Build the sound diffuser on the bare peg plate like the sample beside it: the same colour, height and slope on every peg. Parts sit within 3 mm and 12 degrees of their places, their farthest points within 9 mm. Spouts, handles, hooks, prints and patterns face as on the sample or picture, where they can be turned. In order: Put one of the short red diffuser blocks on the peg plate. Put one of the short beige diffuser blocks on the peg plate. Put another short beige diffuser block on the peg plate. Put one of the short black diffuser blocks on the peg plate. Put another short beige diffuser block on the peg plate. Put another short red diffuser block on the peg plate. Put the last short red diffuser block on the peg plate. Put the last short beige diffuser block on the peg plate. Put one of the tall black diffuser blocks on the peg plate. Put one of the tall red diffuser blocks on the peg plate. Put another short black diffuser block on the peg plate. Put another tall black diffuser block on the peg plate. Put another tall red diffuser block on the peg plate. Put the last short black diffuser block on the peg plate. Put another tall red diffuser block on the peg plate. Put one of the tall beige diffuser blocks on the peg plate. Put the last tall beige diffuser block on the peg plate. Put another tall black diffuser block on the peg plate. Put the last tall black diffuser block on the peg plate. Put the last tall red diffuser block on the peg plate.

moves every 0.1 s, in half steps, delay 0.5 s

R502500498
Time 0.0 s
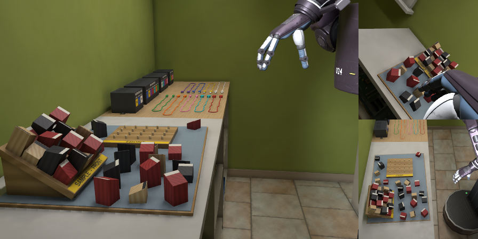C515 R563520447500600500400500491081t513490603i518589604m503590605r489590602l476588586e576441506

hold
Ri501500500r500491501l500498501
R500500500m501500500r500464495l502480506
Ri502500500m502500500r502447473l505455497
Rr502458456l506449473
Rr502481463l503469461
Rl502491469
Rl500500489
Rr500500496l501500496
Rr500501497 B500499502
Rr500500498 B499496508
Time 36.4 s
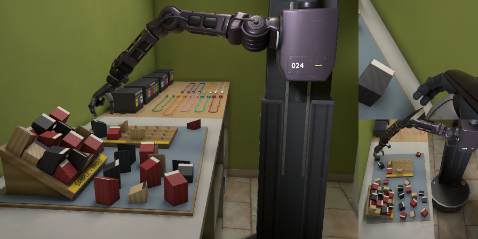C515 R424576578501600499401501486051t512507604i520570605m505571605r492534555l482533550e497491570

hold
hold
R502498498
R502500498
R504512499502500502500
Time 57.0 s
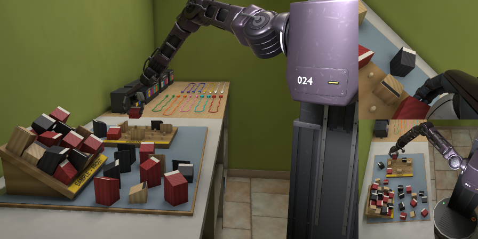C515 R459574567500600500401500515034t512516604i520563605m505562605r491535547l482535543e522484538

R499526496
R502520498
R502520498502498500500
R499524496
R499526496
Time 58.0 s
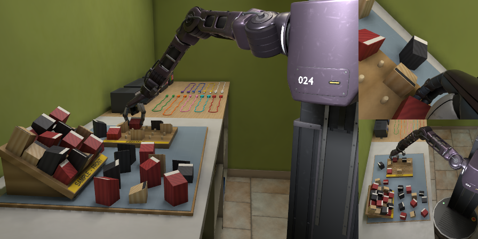C515 R459585567499600498401499512034t512515604i519562605m505562605r491535547l482535543e521495539

R499504496t500501500i500500501m499500500r500499500
R499502496t500498500i500502500m500502500
R502498498t500497500i500504500m500504500
R502492498t500494499i500508499m500508500r500500501l500500501
R502490498t500498500i500504500m500503500r500499503l500498502
R501480496t500496500i500504500m500504500l500499504
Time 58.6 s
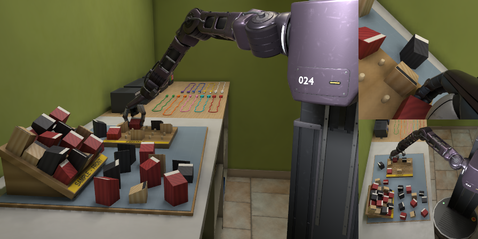C515 R459586567499600498401499512036t512514604i520562605m505562605r492536547l482535543e520495539

R501466496r500499505l500499503
R501450494500498500500t500499500i500502500
R497444486502492500500r500500504l500500501
R487456466506474501500m500501500r500500502l500500501
R476478439512454500500r500500502
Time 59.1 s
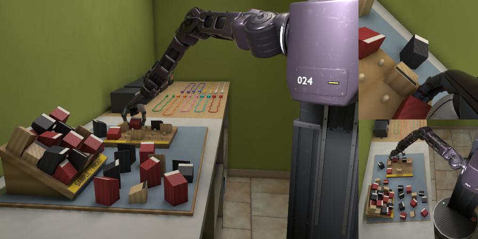C515 R459583567499600498401500512049t512508604i520569605m505569605r492534550l482533546e521494539

R463494411517432503500l501500501
R455498395521418504500l501500501
R453498385522410510500l500500501e480516492
R453500383521408512500l500500502
R453500381518406517500
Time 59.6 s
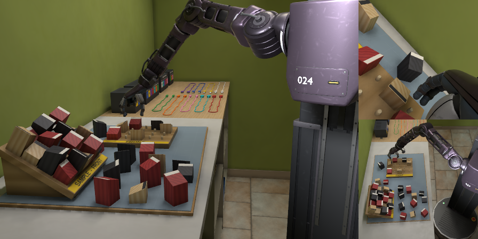C515 R457574561499600502400499496051t512507604i520571605m505571605r492534555l481533548e521485537

R453500385516408517500
R456500390512410520500
R461502402510418520500
R469508424505438517500
R480514449502460512500
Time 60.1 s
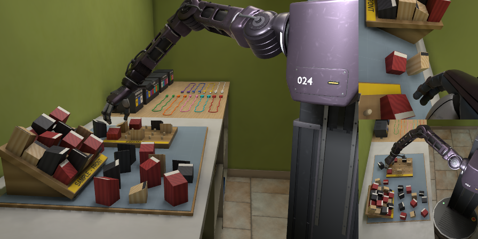C515 R444574535484598515429499430051t512507604i520571605m505571605r492534555l482533550e515488534

R491512475501480504500
hold
R502500498500500500500
hold
hold
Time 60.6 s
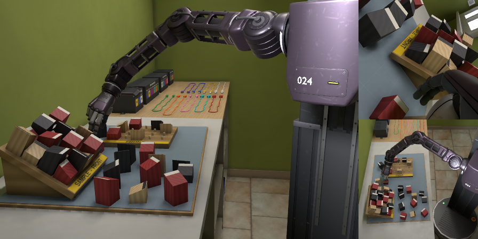C515 R435576514463593506482500402051t512507604i520571605m505571605r492534555l482533550e507497529

R498514500
R496530501
R498548498
R500554500t501506500i500495500m500495500
R502548498
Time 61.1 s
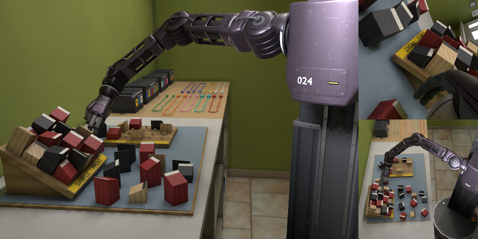C515 R434577513463593505485500401051t512507604i520571605m505571605r492534555l482533550e506498529

R502532498i500495500m500495500
R502516498t500505500i500495500m500495500
R502506500i500495500m500496500
Rt500499500i500495500m500496500
R502500500500502500500t501506500i500498500m500498500
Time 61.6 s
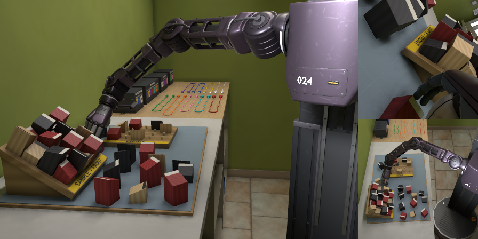C515 R434587513463593505485499401043t513511604i520567605m505567605r492534555l482533550e502505525

R506488501500512500500t502519496i499493498m500493498r500500498l500500498
R513472504502524500500t503531491i499488497m500489496
R522442510500546500500t503531490i499486496m499487495r500500497l501500498
R534422518500566500500t503531490i498483496m499484495l501501498
R541422521500582500500r500500498
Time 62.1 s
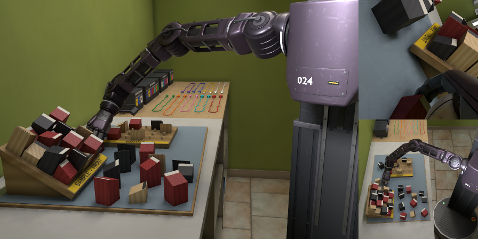C515 R434589514463593505484499401038t512512604i520562605m505563605r492534555l482533550e501506524

R543442520500586500500r500500498l500500498
R541468523500590500500i499484496m500485495r500500498l500500498
R541486525500592500500e524476510
R542498527500592500500r500500498l500500498
R542500529500592500500
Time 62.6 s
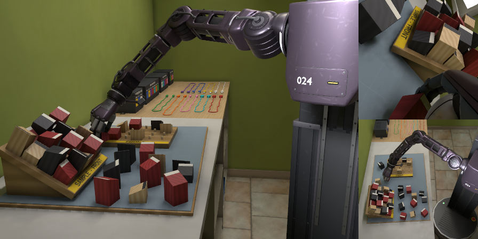C515 R441575518470593523439500421034t513516604i519562605m505562605r492534552l482534547e512489533

R540500529500592500500
R540500529502592500500r500501498l500501499
R538500527502590498500
R540500529502592498500
R540500529500592498500
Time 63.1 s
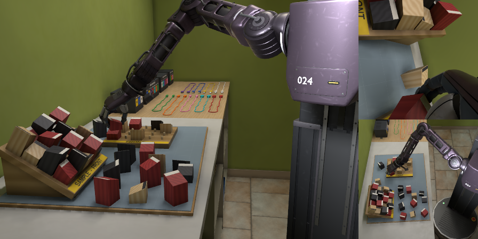C515 R450573524491593536402499478034t513516604i520562605m505562605r492534549l482534544e519483535

R541500531502592500500
R541500531502592500500t502531489r499501499e469502477
R541500531502592498500e463486466
R541500531500592498500e465482464
R541500531500590500500e470488469
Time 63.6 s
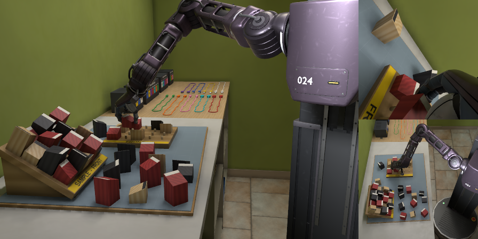C515 R461572531519593531415500553034t513516604i520562605m505562605r492535547l482535543e516486534

R538498529500582500500e474490472
R536498526500572500500e475494474
R523504516500550500500e482500481
R514510510500528500500e486508489
R507510503500512500500
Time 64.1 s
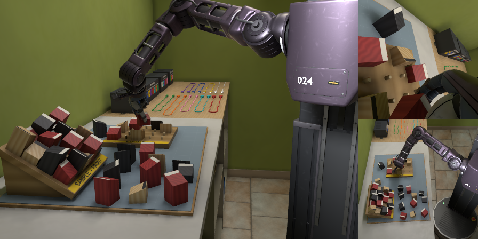C515 R472573539536593508476500597034t513516604i520562605m505562605r491535547l482535543e508484528

R504504499
hold
hold
hold
R498512500502498498500
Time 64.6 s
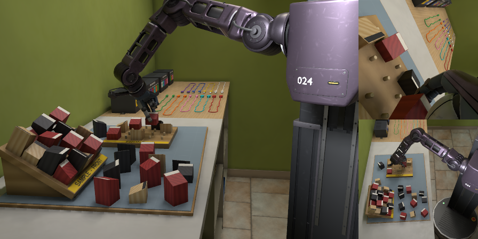C515 R477574542536593494515500599034t513516604i520562605m505562605r491535547l482535543e505483524

R498524500503498495500e479526488
R498534498503498495500e477530484
R500534498e479528486
R502530498500502500500
R502524500500506500500
R502522500500510500500
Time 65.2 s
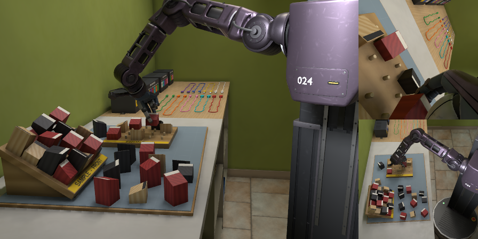C515 R477576542537593495514500599034t513516604i520562605m505562605r491535547l482535543e503485523

R502520498500510500500
R502524498500508500500
R502526498
Rt506531490r500501500
hold
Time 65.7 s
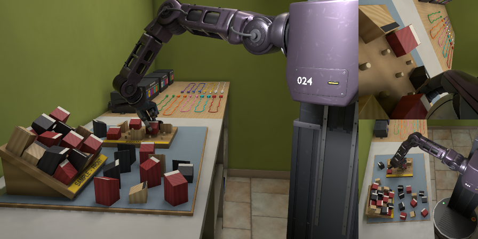C515 R477583543539592495517498598034t512516604i520562605m505562605r491535547l482535543e500491521

R504512497
hold
hold
R502508498500496500500t504517497i499492499m500492498
R502506498500494500500t501500500i500500501m500499500
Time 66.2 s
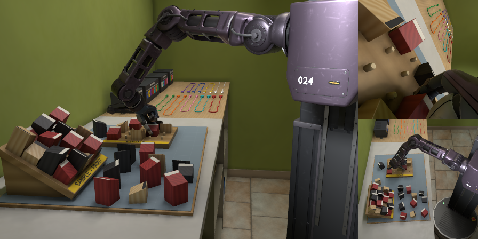C515 R477586543539592494521498598034t510516604i520562605m505563605r491536547l482535543e500495522

R502502498t500498500i500502500m500502500
R502498498t500496500i500504500m500504500
R502494498t501493500i500507500m500507500r500500501l500500501
R502492498t501497500i500504500m500504500r500500502l500499503
R502480498498500500500t501496500i500504500m500504500r500498505
R502466498496500501500t501499500r500499503l501498503
R502444498t501499500r500498503l501499503
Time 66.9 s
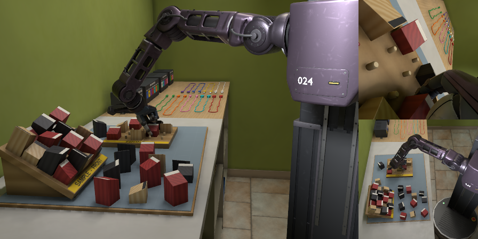C515 R477587543539592495518498598039t510513604i520564605m505564605r491536547l482535543e500494522

R499432496498496500500r500498503l501499502e505436483
R494442481500484502500t501500500r500499503e502440477
R487464462501468504500l500500502
R477484433499444506500
R471494414500426508500r500501501
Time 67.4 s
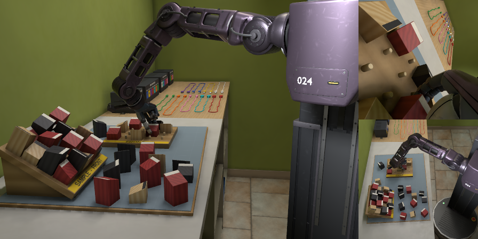C515 R477582543539592493518500598050t511508604i520570605m505571605r491535551l482533547e501488521

R472498395498412511500
R475498391496408511500r500500501
R479498390494408509500
R483500393491408508500e502500502
R487500392489408508500
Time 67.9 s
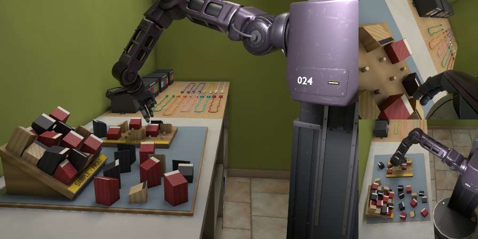C515 R473572534536593503491500600051t512508604i520570605m505571605r491533555l482533550e501476516

R491500392489406506500
R498500393489406504500
R502502392488406502500
R506502393488408500500
R507500391488406500500e498504502
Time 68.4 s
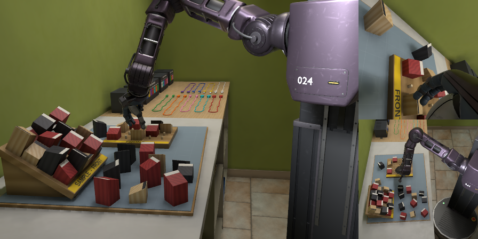C515 R466572506516596522419500559051t512508604i520570605m505571605r492534556l482533550e501473514

R511500390487406498500e496504499
R516500391489406496500
R520500390489406494500
R522500390490406492500
R527500389492408489500
